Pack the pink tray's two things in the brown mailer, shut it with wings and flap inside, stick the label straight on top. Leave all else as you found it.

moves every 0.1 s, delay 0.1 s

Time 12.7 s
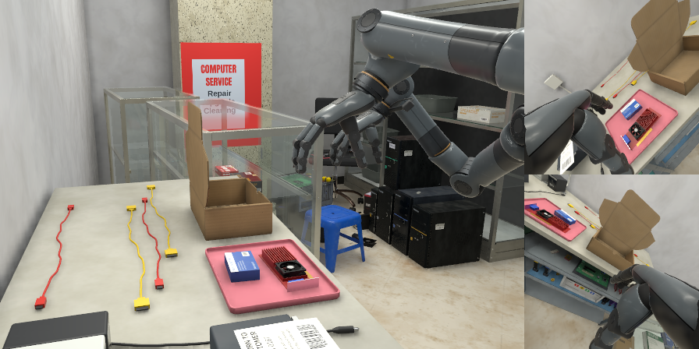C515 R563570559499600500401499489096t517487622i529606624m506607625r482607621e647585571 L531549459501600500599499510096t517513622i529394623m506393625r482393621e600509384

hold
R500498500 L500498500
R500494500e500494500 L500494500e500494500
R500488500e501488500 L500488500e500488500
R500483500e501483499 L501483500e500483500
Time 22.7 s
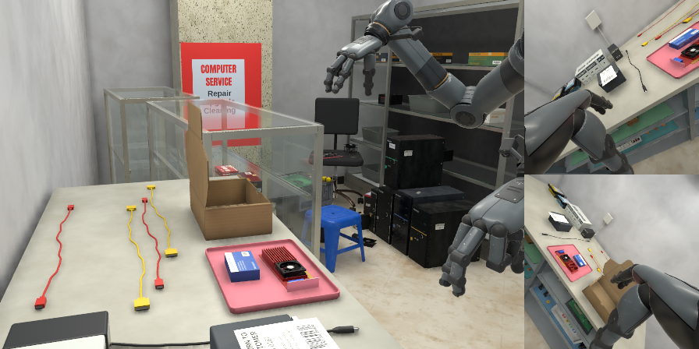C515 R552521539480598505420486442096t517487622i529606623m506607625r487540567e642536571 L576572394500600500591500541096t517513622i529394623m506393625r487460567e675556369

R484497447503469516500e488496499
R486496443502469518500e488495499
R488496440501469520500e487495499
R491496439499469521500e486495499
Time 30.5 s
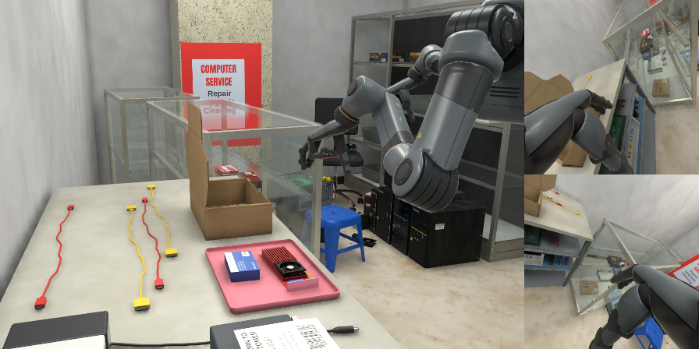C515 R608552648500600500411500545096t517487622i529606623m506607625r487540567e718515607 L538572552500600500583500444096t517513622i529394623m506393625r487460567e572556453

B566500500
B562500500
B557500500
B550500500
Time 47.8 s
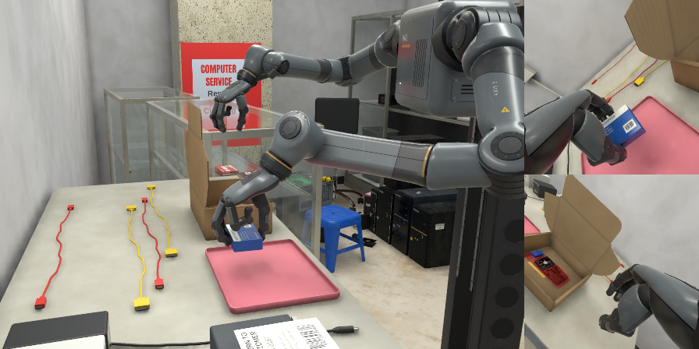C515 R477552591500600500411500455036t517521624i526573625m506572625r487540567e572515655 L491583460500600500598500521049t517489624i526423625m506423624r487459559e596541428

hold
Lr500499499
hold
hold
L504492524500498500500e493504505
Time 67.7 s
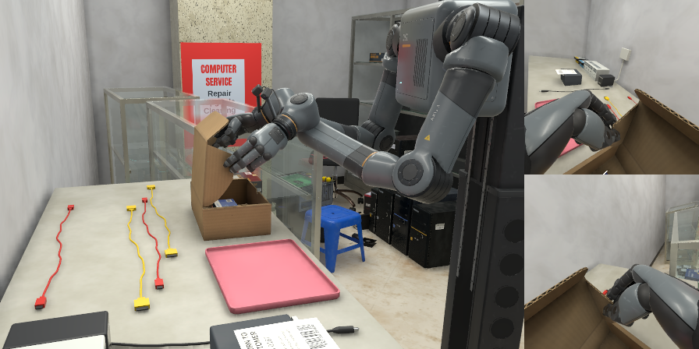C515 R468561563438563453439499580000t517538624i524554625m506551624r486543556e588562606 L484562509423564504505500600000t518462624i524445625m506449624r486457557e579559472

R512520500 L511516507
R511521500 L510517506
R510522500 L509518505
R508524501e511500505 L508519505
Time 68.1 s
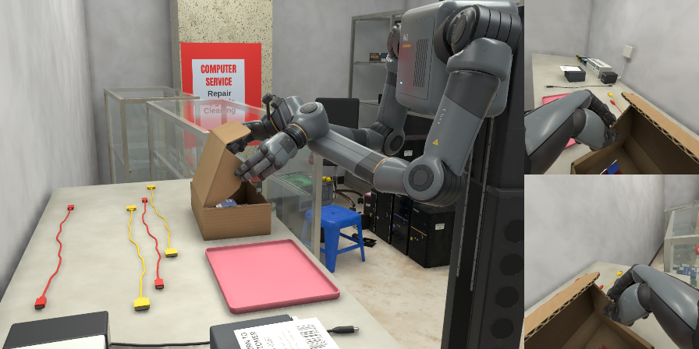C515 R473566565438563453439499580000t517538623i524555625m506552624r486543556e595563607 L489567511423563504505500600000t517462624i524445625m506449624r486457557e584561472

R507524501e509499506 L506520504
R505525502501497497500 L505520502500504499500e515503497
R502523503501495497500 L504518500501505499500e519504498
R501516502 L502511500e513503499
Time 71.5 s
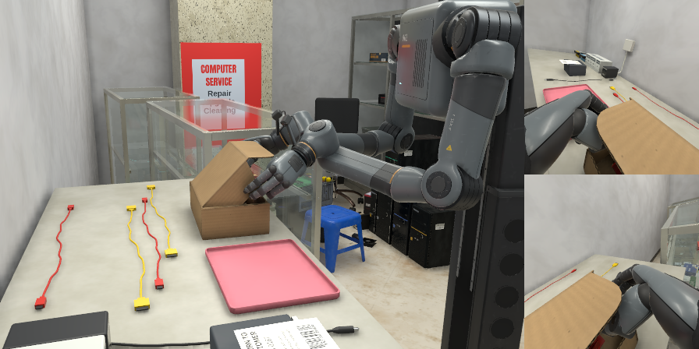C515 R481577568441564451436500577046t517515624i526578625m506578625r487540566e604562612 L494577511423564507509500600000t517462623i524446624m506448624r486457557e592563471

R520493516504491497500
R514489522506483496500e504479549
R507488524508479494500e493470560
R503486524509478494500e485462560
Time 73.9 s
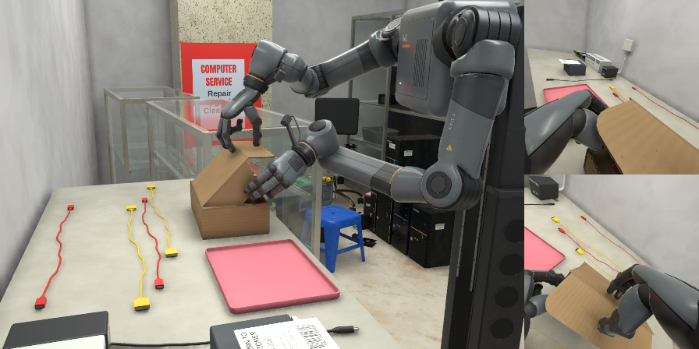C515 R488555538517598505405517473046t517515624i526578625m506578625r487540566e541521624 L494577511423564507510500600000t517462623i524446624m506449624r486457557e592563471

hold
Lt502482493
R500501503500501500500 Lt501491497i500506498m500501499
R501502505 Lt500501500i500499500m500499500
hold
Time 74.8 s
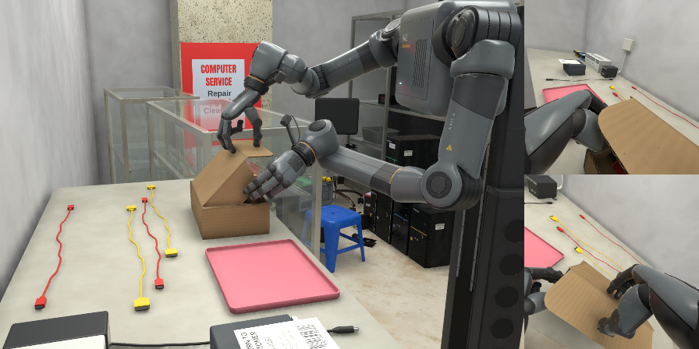C515 R488555539517599505405517474046t517515624i526578625m506578625r487540566e542522625 L494578511424564508510500599004t517465623i524443625m506446624r486457557e592563471

L501499501t500514500i501486500m500484501r500501505
L505499501t500518500i501484500m500481500r500501505
L510499502t500519500i502483500m500482500r500501505
L517498504t500519500i502482500m500481500r500501505
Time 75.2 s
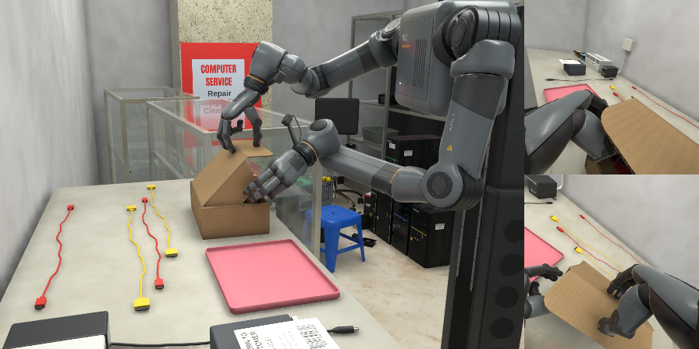C515 R488555539517599505405517474046t517515624i526578625m506578625r487540566e542522625 L495577512424564508510500599037t517480623i526427625m506427624r487458562e593563471

L523497505500502499500t500518500i502482500m500481500r500501504
L525495498499508496500t500518500i502484500m500481500e526501490
L523492490497515493500t500515499i502484499m500482500e531498479
L518490484496520492500t500512498i501488499m500486500e525493466
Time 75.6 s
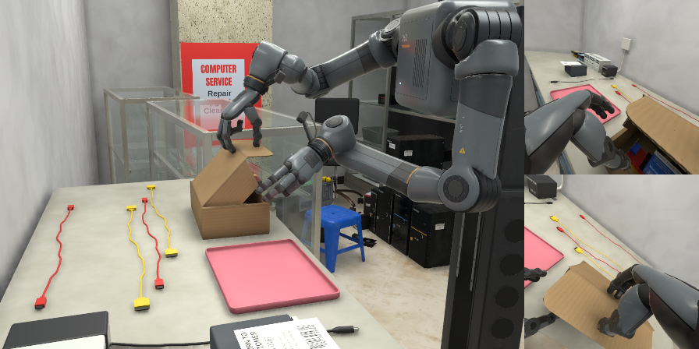C515 R488555539517599504405517474046t517515624i526578625m506578625r487540566e542522625 L505576512427567513519501598083t517504624i528405625m506404625r487460566e600564469

L513489481496522491500e517488459
L510489480496522491500t500504499i500497499e513485458
L509489480496522491500e510481458
L504491481495523492500e505478458
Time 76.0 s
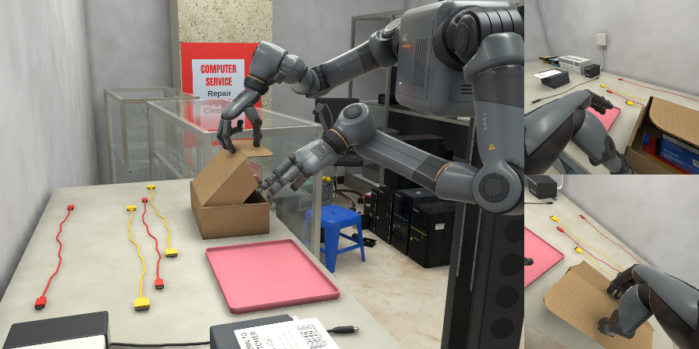C515 R488555539517599505405517474046t517515624i526578625m506578624r487540566e542522625 L511571505444577531550502587096t517513622i529395624m506393625r487460567e609559452

L497492482495524493500e499474458
L487493482494526495500
L478494483493527496500
L475496484493528497500
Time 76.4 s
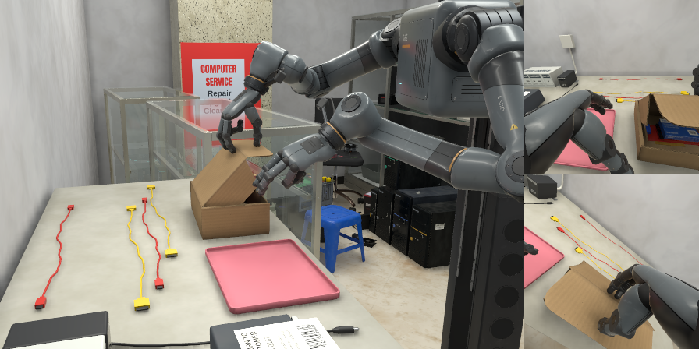C515 R488555539516599505405517474046t517515624i526578625m506578625r487540566e542522625 L509568498466585541579502561096t517513622i529394623m506393625r487460567e609548434

L475496484493528498500e478460466
L475495484494527498500e475456470
L474495483494527497500
L474495485493527498500
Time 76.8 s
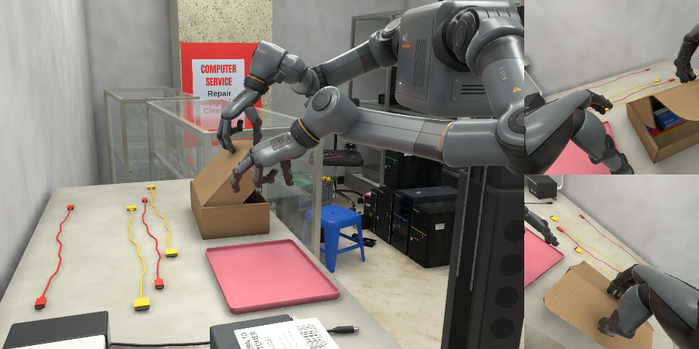C515 R488555539516599505405517474046t517515624i526578625m506578625r487540566e542522625 L499566492488590541598503522096t517513622i529394623m506393625r487460567e599531420

L472495488493527499500
L469497496492527500500
L465498505491527502500
Rm500499500 L462501516490527504500
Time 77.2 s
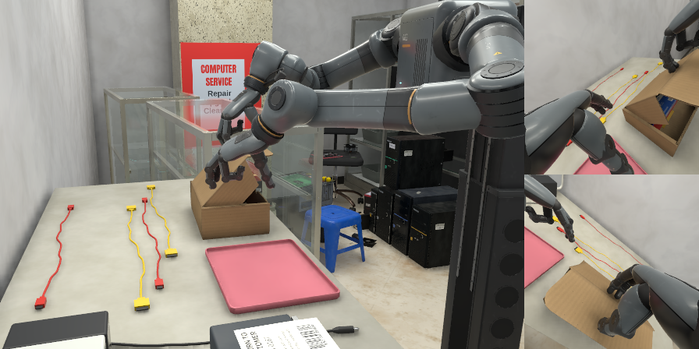C515 R488555539516599505405517474046t517515624i526578625m506578625r487540566e542522625 L487565488504595531598502479096t517513622i529394623m506393625r487460567e585516415

L459502524490526505500
L459503528490526506500
L459503529489526507500
L459503529489527508500
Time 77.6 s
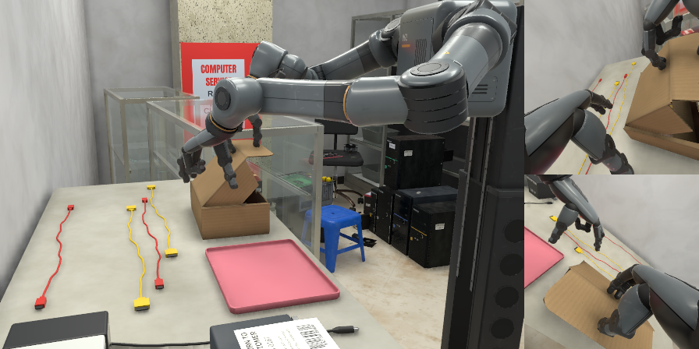C515 R488555539516599505405517474046t517515624i526578625m506578625r487540566e542522625 L469567498507599515582503442096t517513622i529394623m506393625r487460567e563516425

L461504529490526508500
L469509535491524509500
L478515541493522510500
Rt500501500 L485523542495520510500
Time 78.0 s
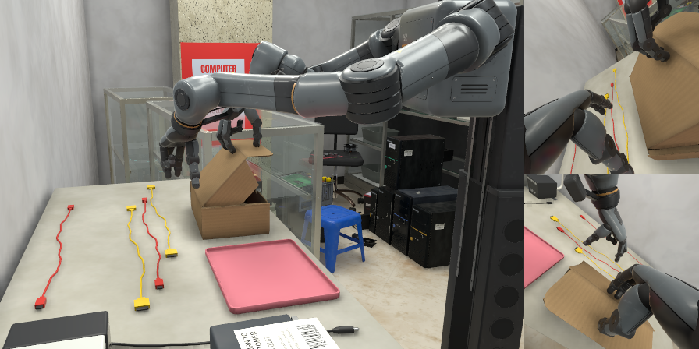C515 R488555539516599505405517474046t517515624i526578625m506578624r487540566e542522625 L454570512498600500554501416096t517513622i529394623m506393625r487460567e544515444

L491528536496516510500
L497532522497509507500
L502533508499503503500
L505530501e503510504
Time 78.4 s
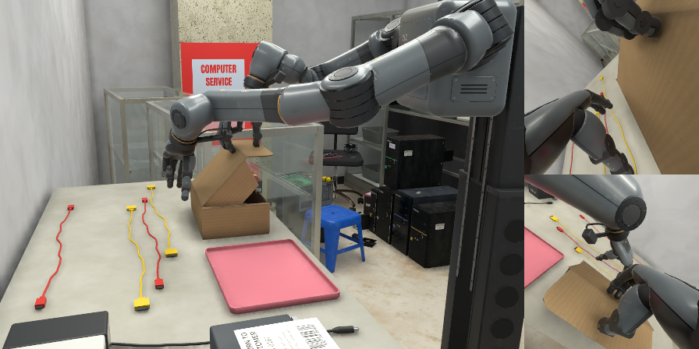C515 R488555539516599505405517474046t517515624i526578625m506578625r487540566e542522625 L450582525487599496536501407096t517513622i529394623m506393625r487460567e538519460

L507522501
L509513501
L509505502
L505500501
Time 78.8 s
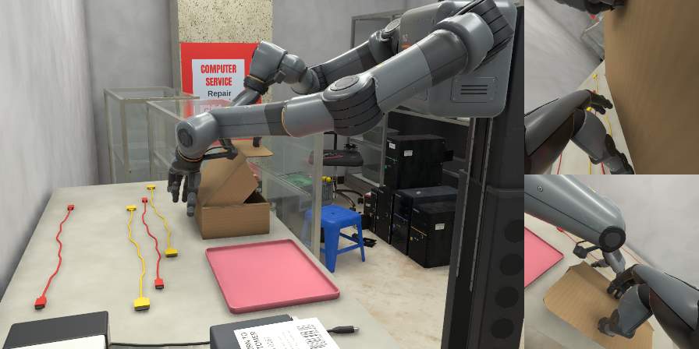C515 R488555539517599505405517474046t517515624i526578625m506578625r487540566e542522625 L453591525486599496536502407096t517513622i529394623m506393625r487460567e540523460

L502500500
hold
hold
R499501500498501507500
R499503500497501513500
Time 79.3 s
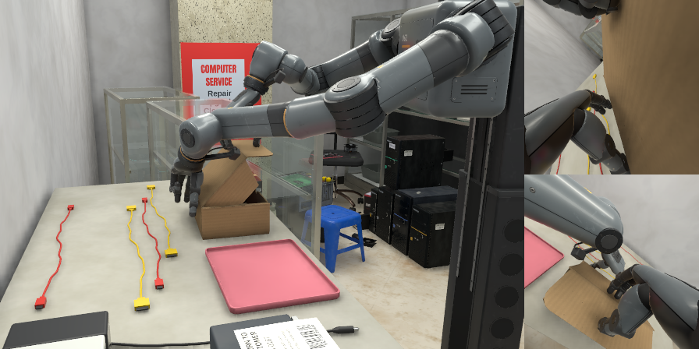C515 R488555539516599505405517474046t517516624i526578625m506578625r487540566e542522625 L454591525486599496536502407096t517513622i529394623m506393625r487460567e541523459

R499503501496500516500e513505513
R499504500496500516500
R498507500496500515500m500501500
R496510499496500513500
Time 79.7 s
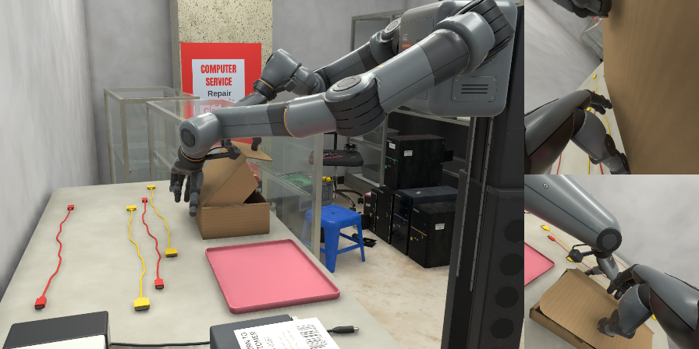C515 R487556539498600500403498474046t517515624i526578625m506577625r487540566e547524630 L454590525486599496536502407096t517513622i529394623m506393625r487460567e541523459

R494511499498500509500
R492513498t501503499
R492514498
R493515499t501503499
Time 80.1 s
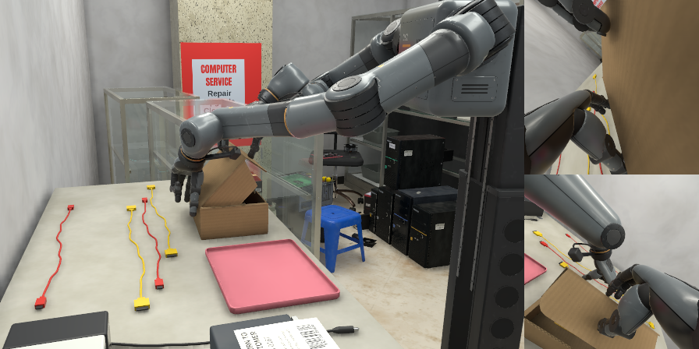C515 R484560538482598496405482474048t516514624i526578625m506578625r487540566e550528631 L454590525486599496536502407096t516513622i529394623m506393625r487460567e541523459

R497516500499500503500t501504500
R502516501498501506500 Lt501500500
R503516502498501508500
R503515502498500508500t502505501e511508505 Lt502500500
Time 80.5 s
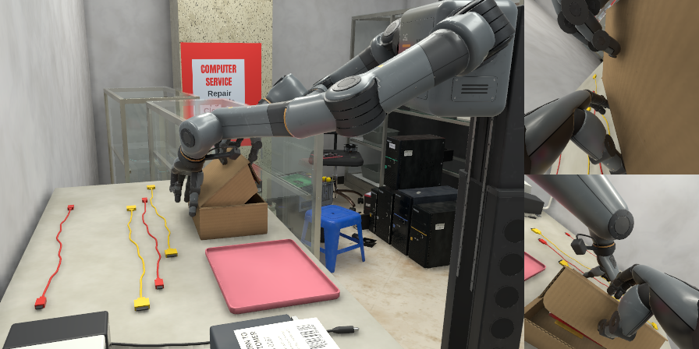C515 R484566538479598494406478475048t516514623i526578625m506578625r487540566e553531631 L454590525486599496536502407096t516513622i529394623m506393625r487460567e541523459

R502511501t502506501
hold
R498503500 Lt502498501
Rt501506500 Lt503498501
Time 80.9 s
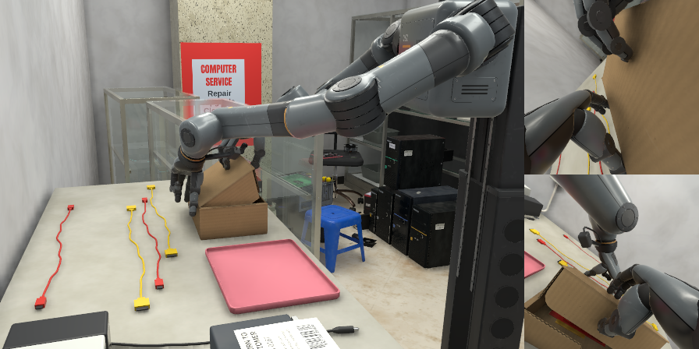C515 R485569538472596493407471475047t517514624i526578625m506578625r487540566e556533633 L454590525486599496536502407096t516514621i529394623m506393625r487460567e541523459

hold
R498503500500500502500
R499508501498500507500t502505499
R501514501497500511500
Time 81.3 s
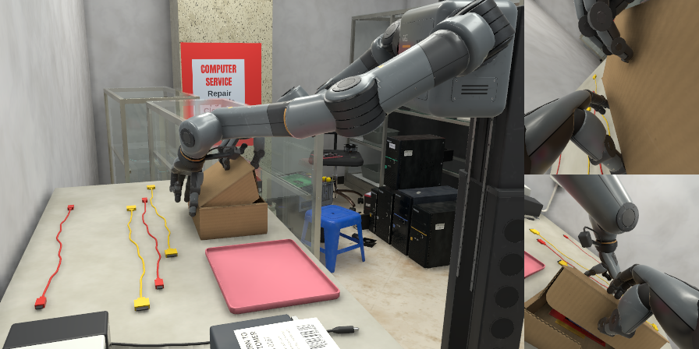C515 R485569538471596493408471475046t517516624i526578625m506578625r487540566e556533633 L454590525486599497536502407096t517512622i529394623m506393625r487460567e541523459

R504516502497500512500 Li500501501
R506515502498500509500r500500501 Lt502501500
R506515502499500503500t501504500 Li500500501
R504514501500500497500t500504500m500499500
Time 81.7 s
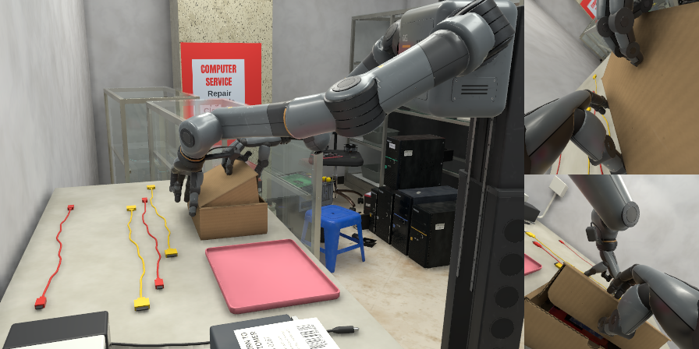C515 R486574539458590489413456476046t518516623i526578625m506579625r487540566e563538634 L454590525486599497536502407096t517512622i529394623m506393625r487460567e541523459

R502512501502500490500 Lt503500500
R500509502504500485500t500505500i500499500m500499500
R498507503504500483500t500507500i500498500m500497500r500500499e482487497
R497505504504500483500t500509499i500497500r500500497 Li500498499
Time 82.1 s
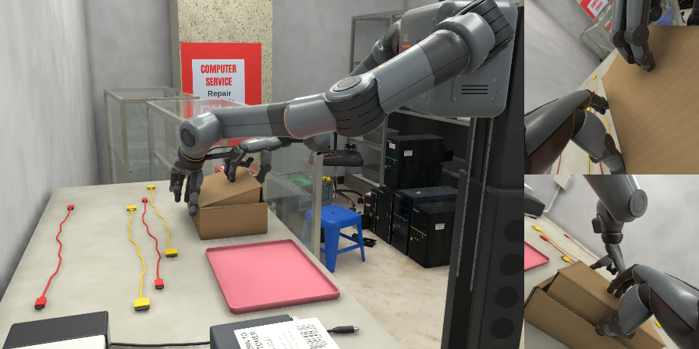C515 R488579540469595491409467475049t517514624i526579625m506581624r487540567e562538634 L454590525486599497536502407096t517514621i529395624m506393625r487460567e541523459

R496504505505500484500 Lt503498501
R496504506505501484500t500510499i500497500m500496500r500500497 Lt502498501
R496504506504501483500m500495499r500500497
R497504505504500483500t500508499m500496500r500500497
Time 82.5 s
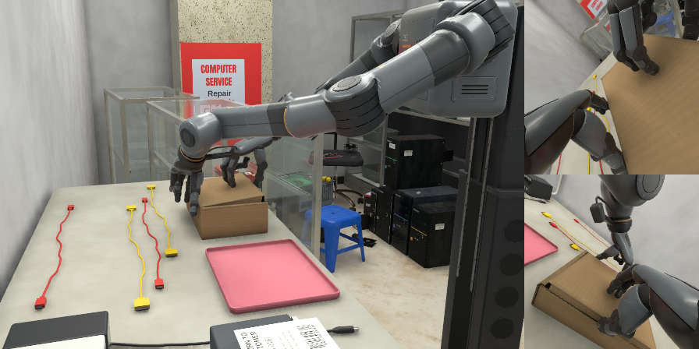C515 R488580541491600498404491474046t517516624i526577625m506580624r487540564e554532632 L454590525486599496536502407096t518513622i529396624m506393625r487460567e541523459

R498503503504500486500i500497499m500497500r500500497 Lt501500500i500496499
R499504503503500490500t500493501i500501500m500501501r500500505 Li500495498
R500504502502500494500t500492501i500503500m500502501 Lt500500499
R500505502m500503500 Li500497499
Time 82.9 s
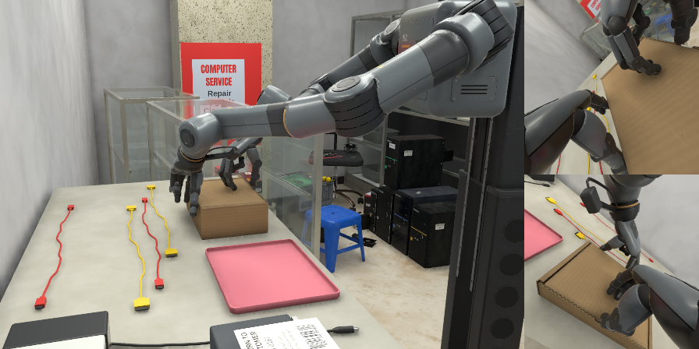C515 R488581543511599503404512474036t517523623i526575624m506575624r487540562e549529629 L454591525486599496536502407096t518512622i529394623m506393625r487460567e541523459

R500505501i500504500 Lt499500500
Ri500504500m500503500
Ri500505501 Lt500499500i500501501
Lt500500499i500502501
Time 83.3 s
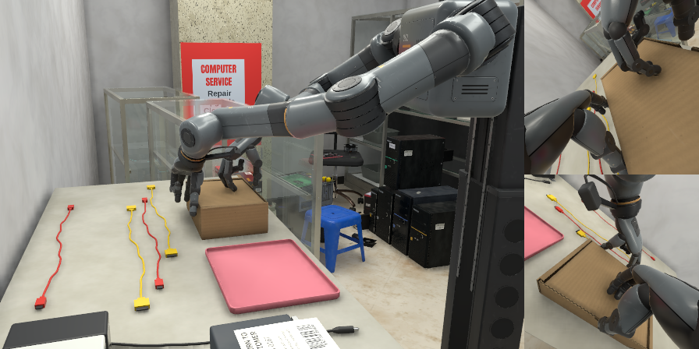C515 R488582543513599503404513474043t517516624i526576624m506577624r487540567e549529629 L454590525486599496536502407096t517513622i529391622m506393625r487460567e541523459

R500502501t500504500i500500501m500499501 L499497500t500494501i500504502m500503500
R500488502t500506500i500497501m500496501 L495484499t500488502i499509502m500509500
R498473503499498500500i500496500 L491469497t500486503i499512502m500512500
R492468506496491504500t500505500i499494500m500495500e500482515 L492460495501498500500i499514501m500512500
